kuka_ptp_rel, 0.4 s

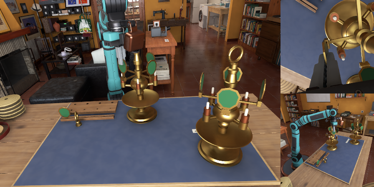R joints -31 9 67 0 103 -28, 627 345 1170, 1 1 -100, -86 51 0, 2. Base. Camera 1294 641 1405, -83 -29 -47, -28 96 -8

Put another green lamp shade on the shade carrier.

PTP_REL {A1 0.05, A2 -0.20, A3 0.62, A4 0.01, A5 -0.43, A6 -0.05}
GRIP(0.2)
